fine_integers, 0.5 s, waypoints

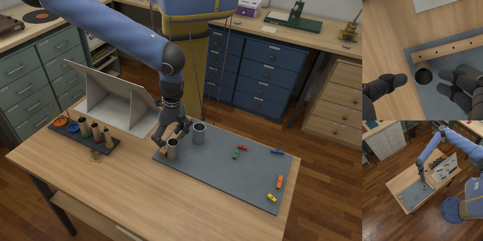R 682 -306 118, 0 0 -100, -45 89 0, 56, tips 0 -40 164, 15 38 166, -15 38 166. Base. Camera 1317 -475 853, -68 22 -70, 28 96 3
68234,-30556,11802,-7265,30518,-38,5633,0,-4043,16428,1517,3833,16620,-1517,3848,16635,0,0,0

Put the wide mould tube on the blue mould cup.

68328,-30525,5035,-7266,30515,-43,5653,0,-4001,16337,1517,3863,16557,-1517,3923,16642,1,-1,-5
